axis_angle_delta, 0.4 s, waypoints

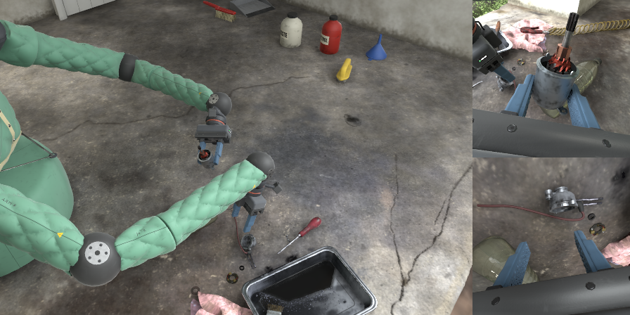R 864 -106 107, -27 -17 -95, 49 -87 2, 63. L 761 53 221, -17 -88 -43, -95 27 -18, 45. Camera 865 -909 1093, -1 75 -67, 100 -1 -2

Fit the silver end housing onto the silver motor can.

right position: 3.5 0.0 -1.6; rotation: -0.93 0.29 0.24 20.6
left position: 0.0 0.0 0.1; rotation: -0.12 0.81 0.57 0.5; gripper: 3.5
